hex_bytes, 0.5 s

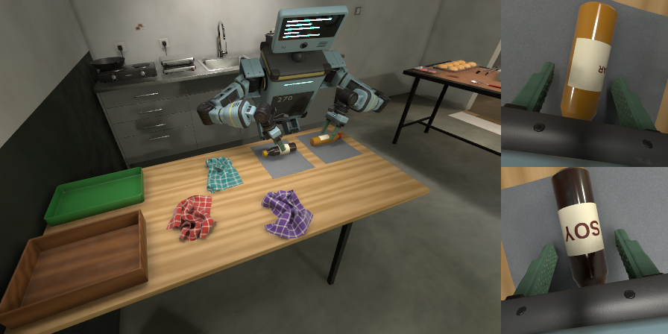R 121 625 1036, 40 91 13, 34 -2 -94, 68. L 385 626 1134, -40 90 -15, -34 0 94, 68. Base. Camera 681, -2 59 81, 100 4 0

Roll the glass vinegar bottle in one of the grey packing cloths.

8FB8115DD8008008006129058025D082080380C61E800800800
